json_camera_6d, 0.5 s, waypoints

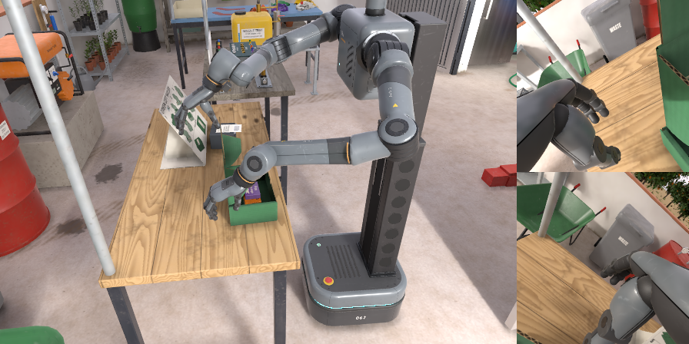R -193 -143 1207, 4 84 55, -99 12 -10, 96, tips 16 -15 121, 29 102 124, 6 102 125, -17 101 121. L -101 108 1131, 1 72 69, 99 -10 10, 47, tips 17 -15 124, 26 -78 125, 6 -79 125, -15 -78 121. Base. Camera 1655, -3 -83 -55
{"right": {"position": [-0.193, -0.143, 1.207], "rotation": [0.149, 0.534, -0.832, -0.988, 0.117, -0.101], "gripper": 0.096, "thumb": [0.016, -0.015, 0.121], "index": [0.029, 0.102, 0.124], "middle": [0.006, 0.102, 0.125], "ring": [-0.017, 0.101, 0.121]}, "left": {"position": [-0.101, 0.108, 1.131], "rotation": [-0.143, -0.682, 0.717, 0.990, -0.105, 0.098], "gripper": 0.047, "thumb": [0.017, -0.015, 0.124], "index": [0.026, -0.078, 0.125], "middle": [0.006, -0.079, 0.125], "ring": [-0.015, -0.078, 0.121]}, "base": [0.000, 0.000, 0.000]}

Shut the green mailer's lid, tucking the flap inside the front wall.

{"right": {"position": [-0.128, -0.126, 1.231], "rotation": [0.146, 0.536, -0.832, -0.989, 0.110, -0.103], "gripper": 0.096, "thumb": [0.018, -0.004, 0.124], "index": [0.029, 0.104, 0.124], "middle": [0.006, 0.105, 0.125], "ring": [-0.018, 0.104, 0.121]}, "left": {"position": [-0.101, 0.108, 1.132], "rotation": [-0.143, -0.685, 0.714, 0.990, -0.106, 0.097], "gripper": 0.047, "thumb": [0.017, -0.015, 0.124], "index": [0.027, -0.079, 0.124], "middle": [0.006, -0.078, 0.124], "ring": [-0.016, -0.079, 0.121]}, "base": [0.000, 0.000, 0.000]}
